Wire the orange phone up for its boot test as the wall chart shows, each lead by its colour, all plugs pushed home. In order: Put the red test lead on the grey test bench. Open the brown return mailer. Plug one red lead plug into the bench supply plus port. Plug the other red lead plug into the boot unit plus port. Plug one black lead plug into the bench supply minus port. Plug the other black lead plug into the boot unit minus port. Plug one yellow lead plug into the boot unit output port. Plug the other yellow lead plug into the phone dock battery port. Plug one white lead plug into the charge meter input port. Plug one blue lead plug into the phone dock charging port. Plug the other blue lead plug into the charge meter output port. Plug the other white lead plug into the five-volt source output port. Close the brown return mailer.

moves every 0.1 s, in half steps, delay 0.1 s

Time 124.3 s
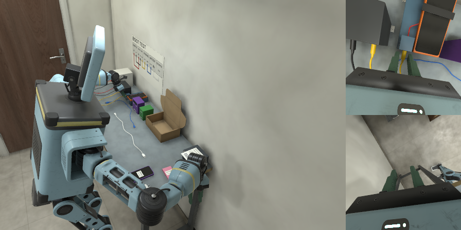C535 R545742415508597475405500469036e497681365 L411756667530593520555500417022e344697599

L486426459500464500500
L491444449500452502500
L493458443500446500500
L494470440498444500500
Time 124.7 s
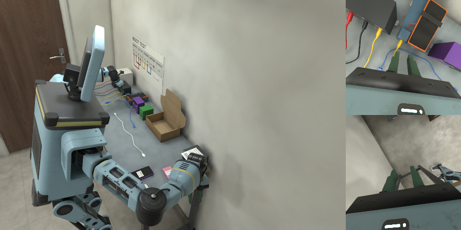C535 R545742415508597475405500470036e497681365 L409740655521593530581501441022e333688598

L492482433498444500500
L492490431498444500500
L492498429498444500500
L494504430498446500500
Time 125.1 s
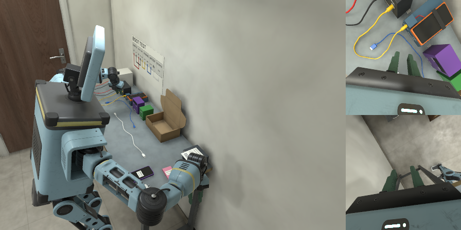C535 R545742415508597475405500469036e497681365 L407738640507593535598500479022e331686597

L494512432498446500500
L492520435498446500500
L492532439498444500500
L494544442498444500500
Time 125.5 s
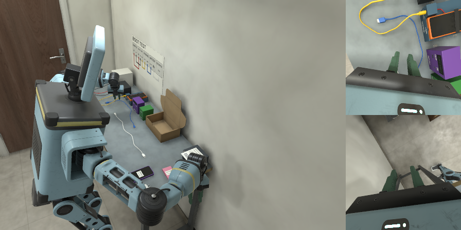C535 R545742415508597475405500469036e497681365 L406741627495594535599500515022e332688597

L493562447498448500500e526532502
L495576454498452500500
L496574470500468500500
L499566484500484500500
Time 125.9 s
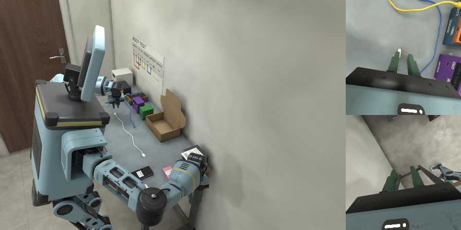C535 R545742415508597475405500469036e497681365 L405757616482594530585500552022e339698597

L500538494
hold
L500500500
hold
hold
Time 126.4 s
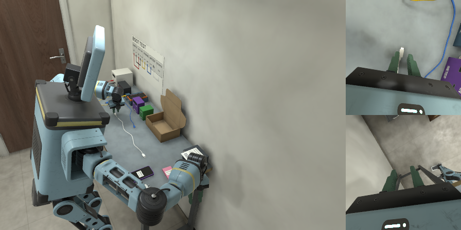C535 R545742415508597475405500469036e497681365 L405762616481594529584500554022e339700597

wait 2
L494514500498498500500
L490526499498496500500
L492528500
L498522500
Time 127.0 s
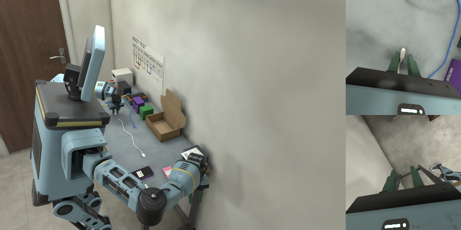C535 R545742415508597475405500469036e497681365 L404765615481594528583500555022e339701596

L500512500
L500506500
hold
hold
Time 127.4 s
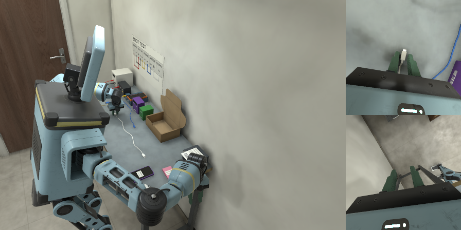C535 R545742415508597476405500469036e497681365 L403767615481594528583500555022e339702596

hold
L500504500500500500478
L500502500
hold
hold
